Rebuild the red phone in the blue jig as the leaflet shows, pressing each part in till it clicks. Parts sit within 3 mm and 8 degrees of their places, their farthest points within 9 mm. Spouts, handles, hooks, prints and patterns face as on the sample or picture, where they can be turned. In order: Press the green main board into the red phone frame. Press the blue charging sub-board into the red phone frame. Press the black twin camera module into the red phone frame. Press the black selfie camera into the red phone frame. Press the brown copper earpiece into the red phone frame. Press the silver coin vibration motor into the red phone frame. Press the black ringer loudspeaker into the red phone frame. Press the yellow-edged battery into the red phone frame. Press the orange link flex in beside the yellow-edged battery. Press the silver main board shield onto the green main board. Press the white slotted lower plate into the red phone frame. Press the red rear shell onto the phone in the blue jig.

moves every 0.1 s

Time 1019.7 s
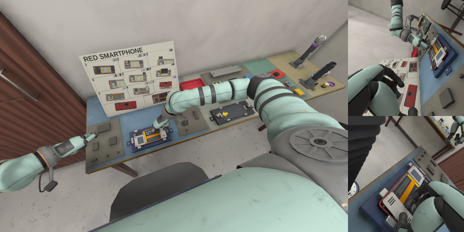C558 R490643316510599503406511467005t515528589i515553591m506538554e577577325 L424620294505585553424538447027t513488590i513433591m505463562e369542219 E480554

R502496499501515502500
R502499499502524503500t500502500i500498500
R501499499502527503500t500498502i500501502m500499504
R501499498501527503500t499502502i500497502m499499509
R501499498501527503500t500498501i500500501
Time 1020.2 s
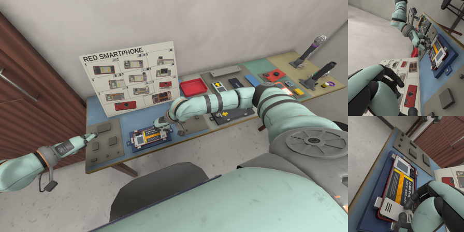C558 R490643316506600502401506514001t515529591i515550592m505536560e582583321 L424620294505585553424538447027t513488590i513433591m505463562e369542219 E480554

R501499498501527503500t500502499i500497499m500500504
R501499498501527503500t500503500i500498500m500500501
R501499499501528503500t500502499i500497499
R501500499501528502500t500503499i501496498m500500498
R501500498500527502500t500499500i500499500m500500501
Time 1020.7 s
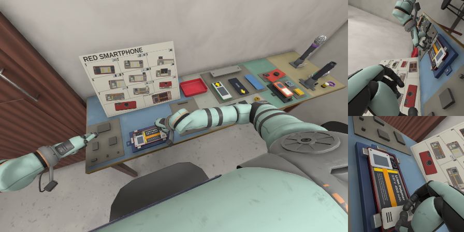C558 R490643316502600501421501562000t515532589i516546591m505536561e582596312 L424620294505585553424538447027t513488590i513433591m505463562e369542219 E480554

R501499498500527502500t500501500i500499500m500500501
R501500498500523502500t500499501i500501501
R501503498500512501500t500501500i500499500
R501504499t500501501i500501501
hold
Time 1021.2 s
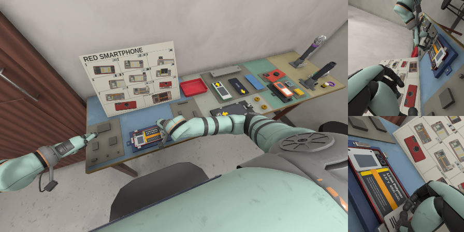C557 R490644316500600500440500580000t515532590i516546591m505536562e579605305 L424620294505585553424538448027t513488590i513433591m505463562e369542219 E480554

R501501499500494500500
R500501499500481500500
R500502500500477500500
R501502500t500499500i499501501
R501502500500498500500
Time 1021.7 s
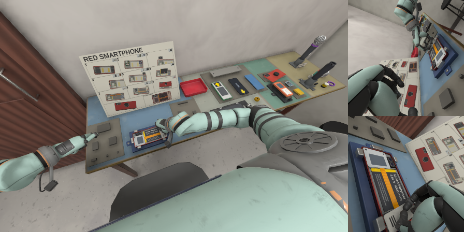C557 R490644316499600501424499565000t515532590i516546591m505536562e582599310 L424621294505585553424538447027t513488590i513433591m505463562e368542219 E480554

hold
Ri499502502
R502502499499500499500
hold
Rt499499501i499502502
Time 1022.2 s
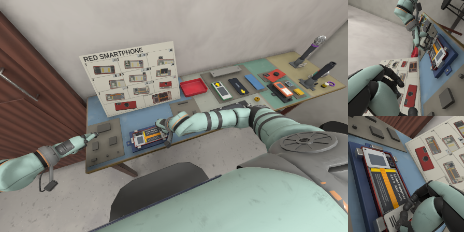C557 R490644316500600500424500565000t515532590i516546591m505536562e582599310 L424621294505585553424538447027t513488590i513433591m505463562e369542219 E480554

R501503499i499503502
R501505499
R501508499t500499502i499503503
R501511499i499503503
R502513499t500499501i499501501
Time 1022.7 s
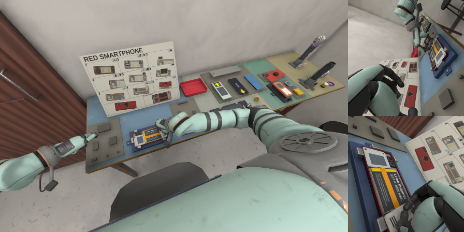C557 R489644316499600501424499565000t514532589i516546590m505536562e582599310 L424621295505584553424538448027t513488590i513433591m505463562e368542220 E480554

R502513500t500502500i500498500m500500498
Rt501502500m500500497
hold
R502512499i500498501m500500497
R502507498t501500502i500500502
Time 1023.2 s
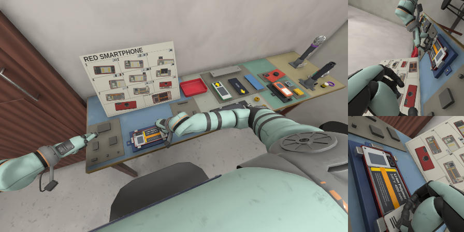C557 R489645316499600501424499565000t515534587i516545588m505536558e582600310 L424621295505585553424538448027t513488590i513433591m505463562e369542220 E480554

R503496498t499492507i498509507m500500501
R506485500500501499500t498476510i497520508
R515480506500505500500t498473508i497525507
R525480510500509500500i498522504m500500503e519485502
R530479513500512500500t499488501e523482501
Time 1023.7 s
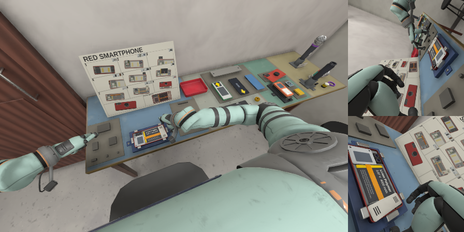C558 R498637319500600500431500573034t513508597i513572598m505536561e587595310 L424620294505585553424538447027t513488590i513433591m505463562e369541219 E480554

R532477515500513500500
R534477516500513500500
R534477516500513500500
R533477516500514499500
R532478515500513499500
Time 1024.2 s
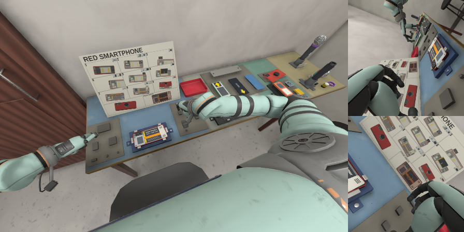C558 R516624328500600500452500588040t512503598i512576598m505536562e601583308 L424620294505585553424538448027t513488590i513433591m505463562e368542219 E480554

R528481513500511500500
R522485510501509500500
R511492504
R503497500
hold
hold
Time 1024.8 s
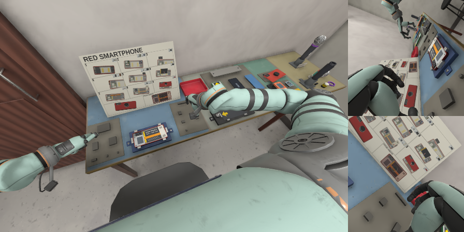C557 R523620332500600500462500592040t512503598i512576598m505536562e607575306 L424621294505585553424538447027t513488590i513433591m505463562e368542219 E480554

B500499500
B500493500
B500483500
B500472500
B499463500
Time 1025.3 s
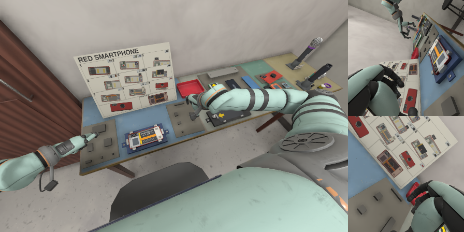C557 R524619332500600501461500592040t512503598i512576598m505536562e608575306 L425621295506584553424538448027t513488590i513433591m505463562e369542219 E480554

B499455500
B499448499
B499443499
B499438500
B500435500
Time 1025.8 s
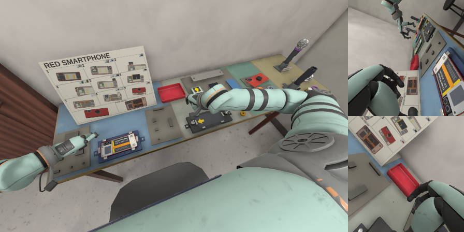C557 R523619332500600501461499592040t512503598i512576598m505536562e605576306 L424621294505585553424538448027t513488590i513433591m505463562e366542218 E480554

B500434499
B499434499
B499436500
B499439500
B499444499
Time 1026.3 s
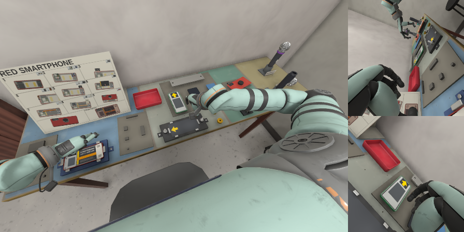C558 R523620332500600500461499592040t512503598i512576598m505536562e603576305 L423620294505585553424537447027t513488590i513433591m505463562e365542217 E480554

B499450499
B500458500
B500466500
B499475500
R497498498 B499485500
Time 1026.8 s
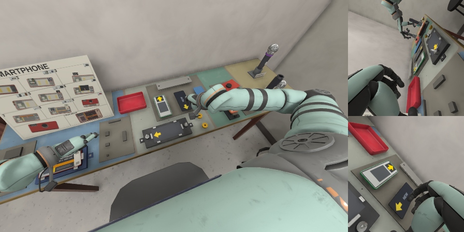C558 R522620332499600500461500592040t512503598i512576598m505536562e605576306 L423620294505585553424537447027t513488590i513433591m505463562e366542218 E480554

hold
hold
hold
hold
hold
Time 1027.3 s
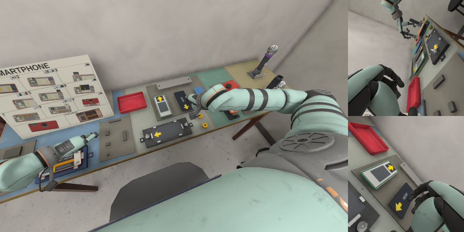C557 R523620332500600500461500592040t512503598i512576598m505536562e608576307 L424621294505585553424538448027t513488590i513433591m505463562e369542219 E480554

hold
hold
hold
hold
hold
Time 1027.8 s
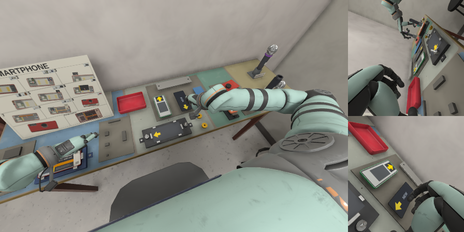C557 R523620332500600500461500592040t512503598i512576598m505536562e607576307 L424621294505585553424538447027t513488590i513433591m505463562e369542219 E480554

Rt501498501i500502502
Rt501494505i500507505
Rt502489506i500510506
Rt501490504
Ri501505500
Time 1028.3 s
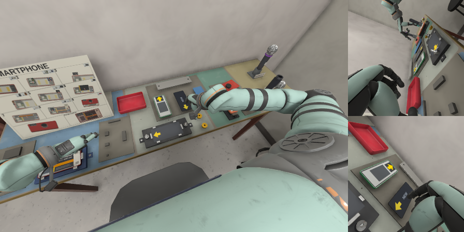C557 R523620332500600500461500592057t514492604i512587604m505536562e607576307 L424621294505585553424538447027t513488590i513433591m505463562e368542219 E480554

Rt499497500
Rt499498499
hold
R502499500t500506501i500497500
R509499508t500512501i500492500
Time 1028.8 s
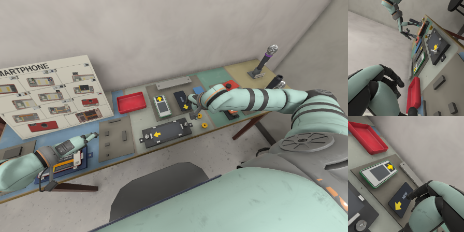C557 R524620333500600500461500592054t513493604i513583606m505536562e608575306 L424621294505585553424538447027t513488590i513433591m505463562e369542219 E480554

R518498517t500516501i500489500
R527498526t500514500
R535499533t499506500i499491499
R538499536t499506500i499495500
R537498537i500495500
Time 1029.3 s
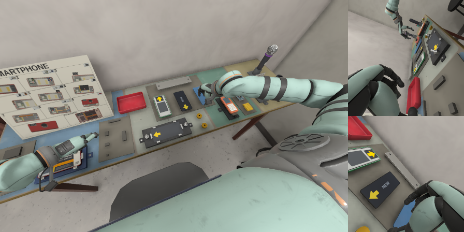C557 R540620350500600500461500592031t513509604i512570605m505536562e616563300 L424620294505585553424538448027t513488590i513433591m505463562e368542219 E480554

R537498537t500505500
R537499536t500501500
R537499536t500502500i500497500
R537499536t500499500i500499500
R537499536i500501500
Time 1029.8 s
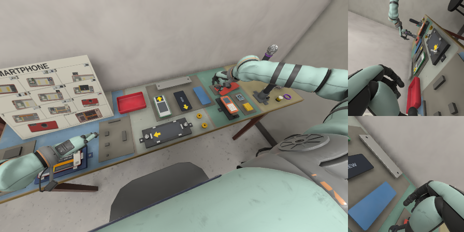C557 R561620371499600500461500592027t512512604i513567605m505536562e619555298 L424621294505585553424538447027t513488590i513433591m505463562e368542219 E480554

R537500536i500501500
R536502536
R536506535
R534515532500499499500
R530523529
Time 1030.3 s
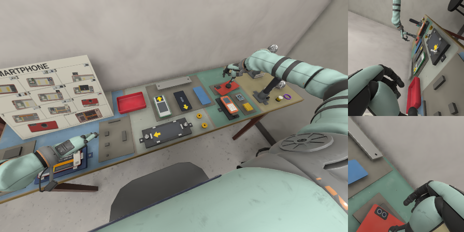C558 R581625391499600500461500592028t512511604i513567605m505536562e615561302 L424620294505585553424538447027t513488590i513433591m505463562e368542219 E480554

R520526520
R509525509
R503516502
R500504499
hold
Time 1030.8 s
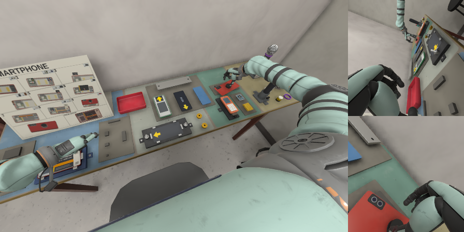C558 R585634395500600500461500592028t512511604i513567605m505536562e610570306 L424620294505585553424538447027t513488590i513433591m505463562e368542219 E480554

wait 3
R499498499
hold
hold
R506503499
R513508500
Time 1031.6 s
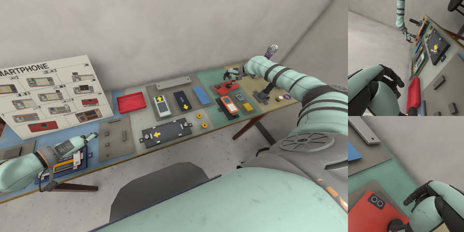C558 R586635395500600500461500592028t512511604i513567605m505536562e610571306 L424620294505585553424538447027t513488590i513433591m505463562e368542219 E480554

R513511501
R510513500
R506511500
R502508499
R500504499
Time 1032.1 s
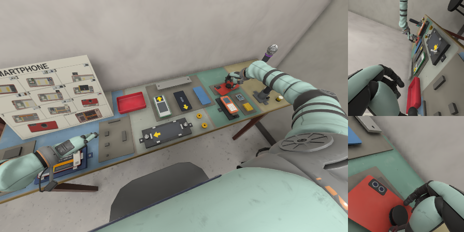C558 R590642396500600500461500592028t512511604i513567605m505536562e607575306 L424620294505585553424538447027t513488590i513433591m505463562e368542219 E480554

hold
hold
Rt500503500i500497500
Rt500509500i500492500
Rt500512500i500488500
Rt500511500i500488500
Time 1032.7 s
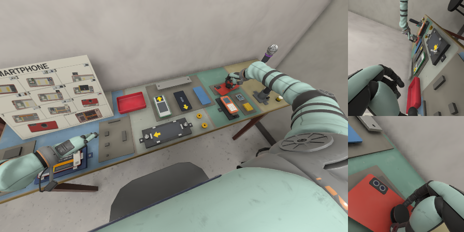C558 R590642396500600500461500592018t512518605i513561605m505536562e607576306 L424620294505585553424538447027t513488590i513433591m505463562e368542219 E480554

Rt500501500i500498500
Rt501505498i501494498m500500499
Rt502510497i502490497m500500497
Rt501512497i501489497
Rt501513497i501488497m500500497
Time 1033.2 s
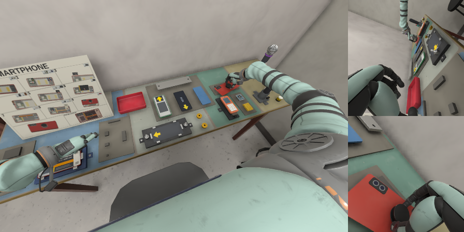C558 R590642396500600500461500592016t513519604i513559605m505536560e607576306 L424620294505585553424538447027t513488590i513433591m505463562e368542219 E480554

Rm500500497
hold
Rm500500497
hold
hold
R500495498t500512498m500500498
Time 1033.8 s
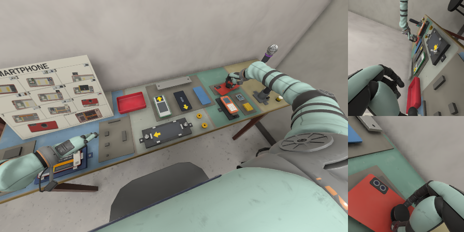C558 R590642396500600500461500592016t513519604i512559605m505536555e607576306 L424620294505585553424538447027t513488590i513433591m505463562e368542219 E480554

R499491498
R496484496501501500500
R491477491m500501499
R482474482500502500500
R473474474
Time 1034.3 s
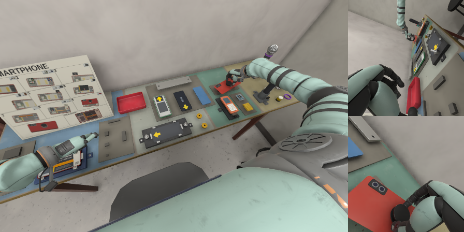C558 R586633392500600501463499593016t512519604i512559605m505537553e613568303 L424620294505585553424538447027t513488590i513433591m505463562e368542219 E480554

R467479468500502501500
R465483467499503501500
R464487466499503500500
R464489466500503500500
R464491466500503501500
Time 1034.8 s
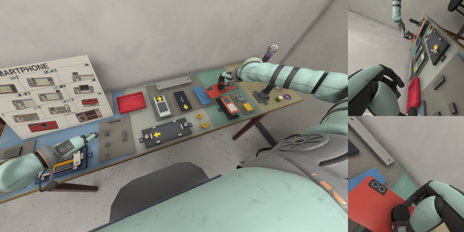C558 R567625374501600501468499595016t512519604i512559605m505537553e619557297 L424621294505585553424538447027t513488590i513433591m505463562e368542219 E480554

R464493466499503501500
R464493466499503501500
R463494466500502501500
R463495466500502500500
R464496466499503500500
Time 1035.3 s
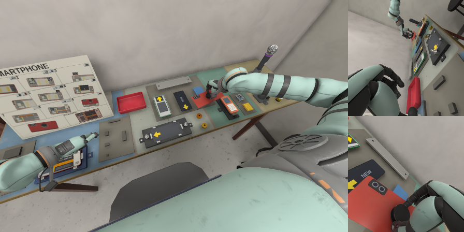C557 R547622356500600501473499596016t512519604i512559605m505537553e618562299 L424621294505585553424538447027t513488590i513433591m505463562e368542219 E480554

R464496466499503501500
R464496466500503501500
R465497467500503500500
R465498466500503500500
R464498466500503500500
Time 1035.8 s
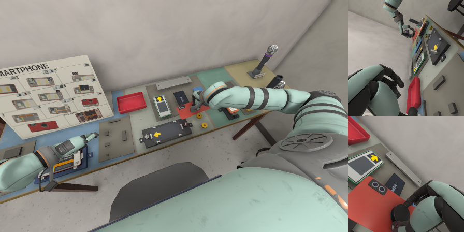C557 R527621337499600501478499598016t512519604i512559605m505537553e607577306 L424621294505585553424538447027t513488590i513433591m505463562e368542219 E480554

R465498468499503500500
R470498472
R477498477500501500500
R488498487
hold
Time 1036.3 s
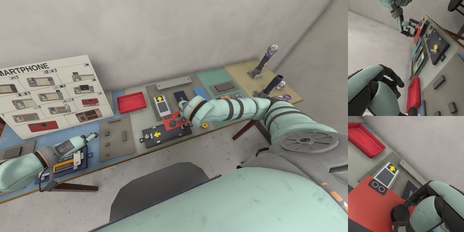C557 R512621324499600501482499598016t512519604i512559605m505537553e591590312 L424621294505585553424538447027t513488590i513433591m505463562e369542219 E480554

hold
hold
hold
hold
R502500499500501500500
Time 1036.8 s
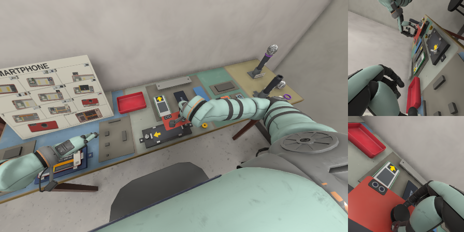C557 R512621324499600501482499598016t512519604i512559605m505537553e590590312 L424621294505585553424538447027t513488590i513433591m505463562e369542219 E480554

hold
hold
hold
B500502500
B500509500
B500519500
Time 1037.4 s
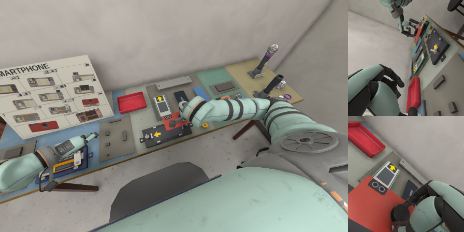C558 R512621324499600500483499598016t512519604i512559605m505537553e589590311 L423620294505585553424537447027t513488590i513433591m505463562e367542218 E480554

B500530500
B500539499
B501547499
B501553500
B500558500
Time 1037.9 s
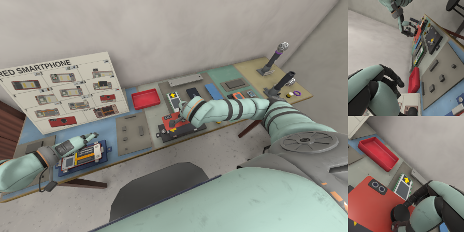C557 R512621324499600500483499598016t512519604i512559605m505537553e590590312 L423621294505585553424538447027t513488590i513433591m505463562e368542219 E480554

B500563499
B501566499
B501566500
B500565500
B500564499
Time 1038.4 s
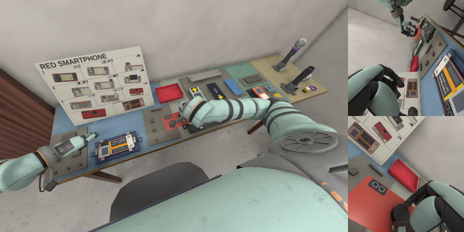C557 R513621324499600500483499598016t512519604i512559605m505537553e591590312 L424621294505585553424538447027t513488590i513433591m505463562e369542219 E480554

B501560499
B501554500
B500547500
B500539499
R504499500 B500531499
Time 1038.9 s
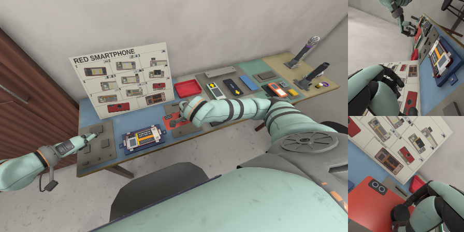C557 R514621324499600501483499598016t512519604i512559605m505537553e592590312 L424621295506585553424538448027t513488590i513433591m505463562e370542220 E480554

B500521500
B500511500
hold
hold
hold
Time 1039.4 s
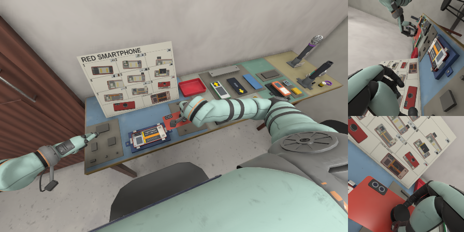C557 R513621324499600500483499598016t512519604i512559605m505537553e591590311 L424620295505585553424538448027t513488590i513433591m505463562e369542219 E480554

hold
hold
R488498495
R478498492
R469499491
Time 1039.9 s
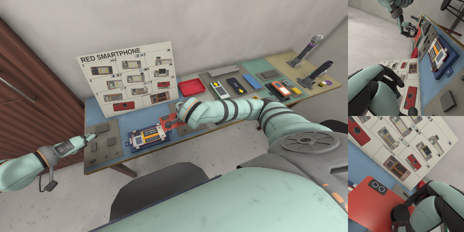C557 R508621322499600501483499598016t512519604i512559605m505537553e585593313 L424621294505585553424538447027t513488590i513433591m505463562e369542219 E480554

R461500488
R458505487
R459512487500499500500
R463519487
R468523489500499501500
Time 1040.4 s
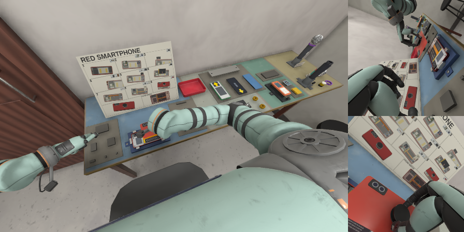C558 R488626317500600500482500598016t512519604i512559605m505537553e560602313 L424621294505585553424538447027t513488590i513433591m505463562e369542219 E480554

R476521492e479503498
R484516494e486500500
R493509497
R499502499
hold
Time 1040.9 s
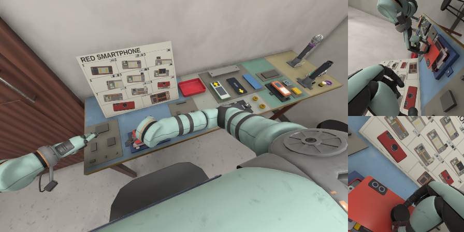C558 R478635313499600500481500598016t512519604i512559605m505537553e553603312 L424621294505585553424538447027t513488590i513433591m505463562e369542219 E480554

hold
R501498499
hold
R499502496500500502500
R497505493499501504500
R497506492499501504500
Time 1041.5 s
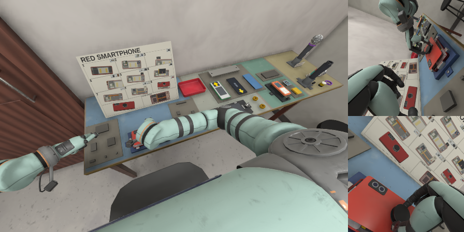C557 R476637312496600500482500598016t512519604i512559605m505537553e553603312 L424621294505585553424538447027t513488590i513433591m505463562e369542219 E480554

R498505493499501504500
R499502496
R501500498
hold
hold
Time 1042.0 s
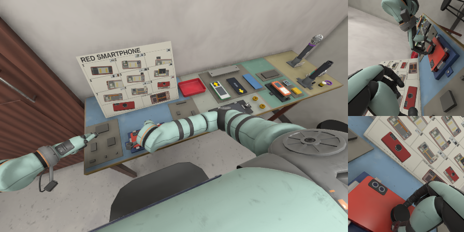C557 R475638310493600499483500599016t512519604i512559605m505537553e553604311 L424621294505585553424538447027t513488590i513433591m505463562e369542219 E480554

R500499501499500500500
R500500502498500499500
R501501501
R501502500
R501503499
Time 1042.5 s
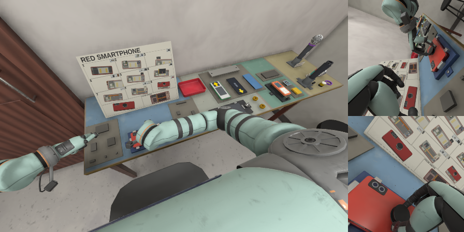C557 R475639311494600497483502598017t512518605i512558605m505537553e553604311 L424621294505585553424538447027t513488590i513433591m505463562e369542219 E480554

R502504499
R501506500
R501508500
R501511500
R501513500
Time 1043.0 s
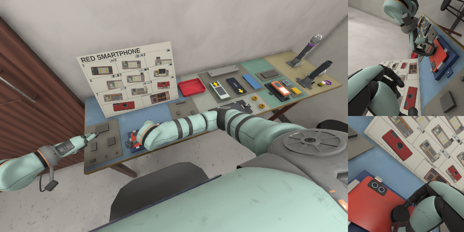C557 R475640312493600498483501599017t512518605i512557605m505537553e553604312 L424621295505584553424538448027t513488590i513433591m505463562e368542220 E480554

R501513499
hold
hold
R501505500t501507499i501495499
R501499500t500499500i500499500e499498501
R501497499i500501500
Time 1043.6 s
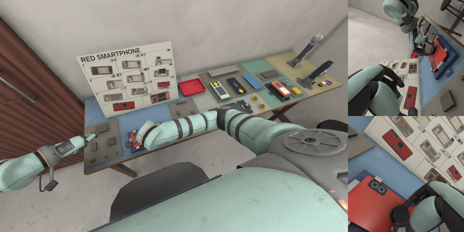C557 R475640311494600497483502599019t512516605i512558605m505537553e553604311 L424621295505585553424538447027t513488590i513433591m505463562e369542219 E480554

Rt500499500i500502500
Rt500499500i500503500
R502495499t500498500i500503500
R503487500t500492500i500510501m500499503
R507479502500499500500t501488500i500514501m500499506
